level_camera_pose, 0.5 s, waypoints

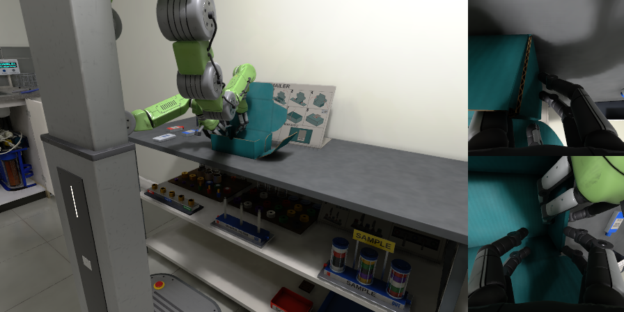R -9 330 1317, -21 95 25, -80 -31 51, 56, tips 18 -36 146, 18 36 147, -18 36 147, -18 -36 146. L -75 386 1320, 36 81 47, -79 0 61, 8, tips 18 -6 143, 18 -30 146, -18 -27 146, -18 -5 144. Base. Camera 421, 0 34 94, 100 0 0
R498583579479595525420469551056t500500500i500500500m500500500r500500500 L481596580536581547421500561008t500500500i500500500m500500500r500500500 B500500500

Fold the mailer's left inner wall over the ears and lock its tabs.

R498588579479595524419469550044t500501500i500499500 L481597580536581547421500561007i500501500m500505499r500496498
